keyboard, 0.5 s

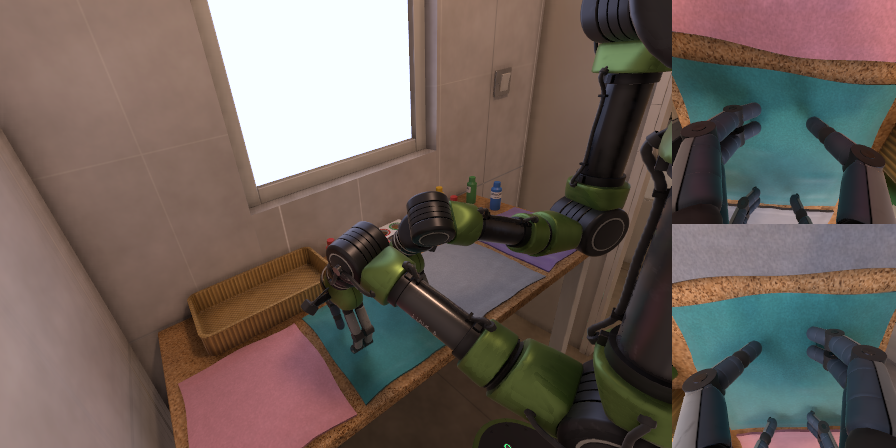R 89 487 554, 0 100 0, 53 0 -85, 49, tips 0 -33 145, 12 33 147, -12 33 147. L -39 488 475, 0 100 0, -53 0 85, 49, tips 0 34 145, 12 -33 146, -12 -33 146. Base. Camera 517, -6 45 89, 99 13 0

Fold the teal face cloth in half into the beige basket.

R> f4 L> d1 f4
